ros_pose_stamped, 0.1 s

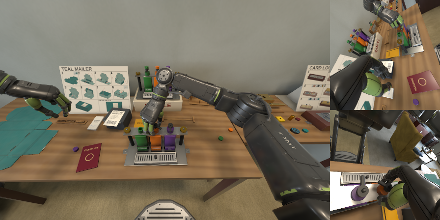R 405 45 140, 1 0 -100, -83 56 0, 32, tips 15 22 124, 24 69 126, 6 70 126, -10 40 66, -22 39 59. L 399 399 237, 0 0 -100, -47 88 -1, 14, tips 15 -32 124, 23 -61 126, 7 -61 125, -10 -40 66, -21 -39 59. Base. Head 0 43. Camera 105 3 531, 73 0 -68, 0 -100 0
right_pose: {position: {x: 0.4046, y: 0.0449, z: 0.1400}, orientation: {x: -0.467, y: 0.884, z: -0.001, w: 0.004}}
right_gripper: {position: 0.0319}
right_thumb: {thumb_x: 0.0150, thumb_y: 0.0225, thumb_z: 0.1243}
right_index: {index_x: 0.0239, index_y: 0.0691, index_z: 0.1255}
right_middle: {middle_x: 0.0059, middle_y: 0.0697, middle_z: 0.1257}
right_ring: {ring_x: -0.0100, ring_y: 0.0400, ring_z: 0.0660}
right_little: {little_x: -0.0217, little_y: 0.0391, little_z: 0.0591}
left_pose: {position: {x: 0.3993, y: 0.3989, z: 0.2371}, orientation: {x: -0.243, y: 0.970, z: -0.003, w: 0.001}}
left_gripper: {position: 0.0139}
left_thumb: {thumb_x: 0.0148, thumb_y: -0.0322, thumb_z: 0.1242}
left_index: {index_x: 0.0235, index_y: -0.0614, index_z: 0.1256}
left_middle: {middle_x: 0.0065, middle_y: -0.0608, middle_z: 0.1251}
left_ring: {ring_x: -0.0097, ring_y: -0.0400, ring_z: 0.0659}
left_little: {little_x: -0.0213, little_y: -0.0387, little_z: 0.0593}
base: {forward: 0.0000, left: 0.0000, turn_left: 0.000}
head: {pan: 0.000, tilt: 0.749}

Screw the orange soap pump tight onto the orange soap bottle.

right_pose: {position: {x: 0.4045, y: 0.0449, z: 0.1401}, orientation: {x: -0.467, y: 0.884, z: 0.000, w: 0.004}}
right_gripper: {position: 0.0126}
right_thumb: {thumb_x: 0.0150, thumb_y: 0.0264, thumb_z: 0.1243}
right_index: {index_x: 0.0239, index_y: 0.0630, index_z: 0.1256}
right_middle: {middle_x: 0.0059, middle_y: 0.0636, middle_z: 0.1257}
right_ring: {ring_x: -0.0100, ring_y: 0.0400, ring_z: 0.0658}
right_little: {little_x: -0.0215, little_y: 0.0391, little_z: 0.0592}
left_pose: {position: {x: 0.3994, y: 0.3987, z: 0.2372}, orientation: {x: -0.242, y: 0.970, z: -0.003, w: 0.001}}
left_thumb: {thumb_x: 0.0148, thumb_y: -0.0324, thumb_z: 0.1241}
left_index: {index_x: 0.0233, index_y: -0.0620, index_z: 0.1253}
left_middle: {middle_x: 0.0065, middle_y: -0.0613, middle_z: 0.1244}
left_ring: {ring_x: -0.0097, ring_y: -0.0400, ring_z: 0.0660}
left_little: {little_x: -0.0210, little_y: -0.0386, little_z: 0.0592}
base: {forward: 0.0001, left: 0.0001, turn_left: 0.000}
head: {pan: 0.002, tilt: 0.749}
